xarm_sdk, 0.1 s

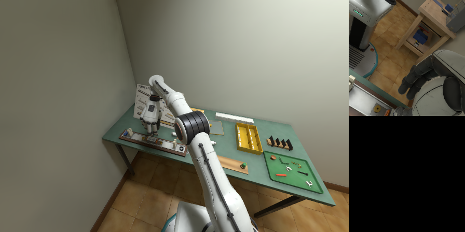R 515 395 158, 0 -1 -100, -100 8 0, 25, tips 21 43 177, 34 89 178, 9 89 178, -14 57 94, -30 56 85. Base. Camera 24 175 751, 73 15 -67, 20 -98 0
arm.set_servo_cartesian([515.3, 395.2, 158.4, -179.9, -0.7, -94.3])
arm.set_gripper_position(156)
arm.move_thumb(21.1, 42.9, 176.8)
arm.move_index(33.9, 89.1, 177.8)
arm.move_middle(9.1, 89.3, 178.2)
arm.move_ring(-14.1, 57.1, 94.1)
arm.move_little(-30.1, 55.6, 84.8)
base.move(0.0, 0.0, 0.0)

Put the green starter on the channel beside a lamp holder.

arm.set_servo_cartesian([515.1, 396.0, 158.0, -179.9, -0.7, -94.3])
arm.move_thumb(21.2, 42.8, 176.9)
arm.move_index(33.9, 89.3, 177.8)
arm.move_middle(9.1, 89.5, 178.2)
arm.move_ring(-14.2, 57.0, 93.3)
arm.move_little(-29.7, 55.6, 84.9)
base.move(-5.2, -53.6, 0.1)
